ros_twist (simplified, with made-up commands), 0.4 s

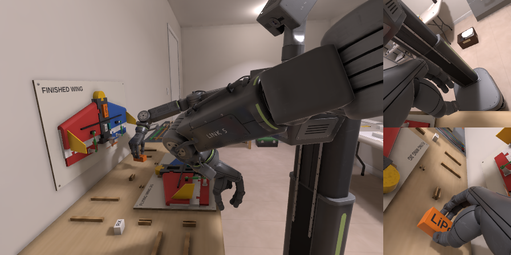R 599 -376 75, 1 0 -100, 50 86 0, 28, tips 13 16 105, 20 56 106, 5 56 106, -8 34 50, -17 33 46. L 344 200 151, 0 0 -100, 97 25 0, 22, tips 13 -22 104, 20 -56 105, 6 -56 105, -8 -34 55, -18 -33 50. Base. Camera 489 564 426, -17 -96 -23, -98 18 -3

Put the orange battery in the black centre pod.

right_twist: {linear: {x: -0.161, y: 0.106, z: 0.034}, angular: {x: 0.06, y: -0.11, z: 0.26}}
right_gripper: {position: 0.013}
right_thumb: {thumb_x: 0.000, thumb_y: 0.000, thumb_z: 0.000}
right_index: {index_x: 0.000, index_y: 0.000, index_z: 0.000}
right_middle: {middle_x: 0.000, middle_y: 0.000, middle_z: 0.000}
right_ring: {ring_x: 0.000, ring_y: 0.002, ring_z: -0.004}
right_little: {little_x: -0.001, little_y: 0.001, little_z: -0.003}
left_twist: {linear: {x: -0.001, y: 0.000, z: 0.000}, angular: {x: 0.00, y: 0.00, z: 0.00}}
left_gripper: {position: 0.022}
left_thumb: {thumb_x: 0.000, thumb_y: 0.000, thumb_z: 0.000}
left_index: {index_x: 0.000, index_y: 0.000, index_z: 0.000}
left_middle: {middle_x: 0.000, middle_y: 0.000, middle_z: 0.000}
left_ring: {ring_x: 0.000, ring_y: 0.000, ring_z: 0.000}
left_little: {little_x: 0.000, little_y: 0.000, little_z: 0.000}
cmd_vel: {linear: {x: 0.000, y: 0.000}, angular: {z: 0.000}}
